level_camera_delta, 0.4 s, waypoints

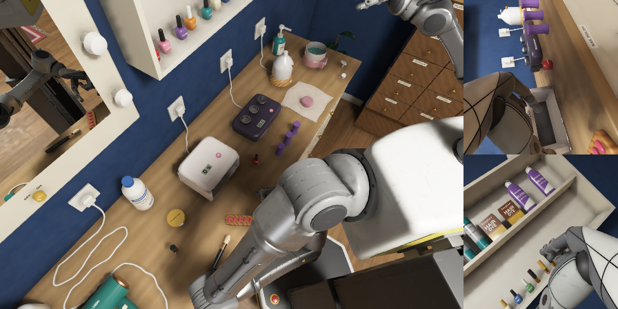R 355 399 785, -100 3 -5, -6 -25 97, 104, tips 9 -10 133, 25 112 135, 7 113 135, -11 113 131. L 89 895 325, -82 56 13, -13 3 -99, 40, tips 12 -12 134, 16 -89 135, 7 -47 81, -11 -43 72. Camera 1788, 0 86 51, 100 1 0

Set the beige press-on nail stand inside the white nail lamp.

R500500501 L485509462501490500501t500500500i500500500m500500500r500500500
